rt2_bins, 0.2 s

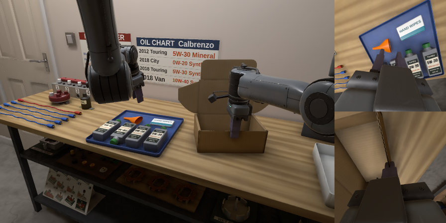R 373 -55 84, 0 0 -100, -95 -32 0, 2. L 462 375 145, 32 0 -95, -54 -82 -18, 34. Base. Camera -361 -62 468, 87 31 -39, 34 -94 0

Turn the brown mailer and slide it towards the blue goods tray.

0 137 140 128 128 129 99 255 131 135 122 132 135 99 163 128 128 128
